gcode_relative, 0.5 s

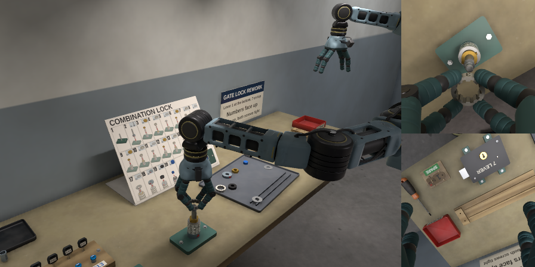R 471 -198 379, 0 0 -100, 44 90 0, 112, tips 19 -66 131, 19 66 131, -19 66 131, -19 -66 131. L 404 636 140, 0 0 -100, -54 -84 0, 12, tips 19 14 130, 19 -14 130, -19 -13 130, -19 13 130. Base. Camera -143 1153 660, 66 -64 -39, -69 -72 2

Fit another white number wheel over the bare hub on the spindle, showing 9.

T1 G91 G1 X0.3 Y-0.2 Z-0.2
T2 G91 G1 X9.5 Y-6.2 Z-34.6 A-3.4 B-4.7 C-0.6 S0.0
